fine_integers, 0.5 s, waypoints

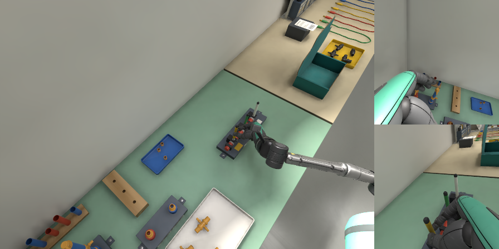R 373 -530 111, 72 -12 -68, -18 -98 -3, 0, tips 15 36 125, 16 55 126, 7 45 63, -10 42 56, -22 42 51. L 543 109 499, -6 -73 -68, -97 -12 22, 96, tips 15 12 123, 21 -106 124, 4 -106 125, -13 -107 122, -28 -104 102. Base. Camera 367 -41 832, 23 -52 -82, -93 -36 -4
37336,-53011,11131,28231,-2784,12301,0,1523,3578,12458,1604,5524,12594,651,4488,6299,-1038,4235,5610,-2205,4181,5058,54341,10857,49852,18676,-14964,5865,9600,1503,1196,12309,2111,-10564,12424,398,-10617,12530,-1256,-10691,12154,-2815,-10436,10223,0,0,0

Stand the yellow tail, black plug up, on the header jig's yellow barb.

37377,-53038,10385,28235,-2784,12297,0,1587,4658,12119,1840,4405,12215,650,4482,6279,-1059,4254,5600,-2152,4140,5081,54366,10845,49836,18675,-14963,5865,9600,1502,1195,12310,2112,-10563,12425,398,-10616,12531,-1257,-10691,12154,-2816,-10435,10223,6,-20,-1
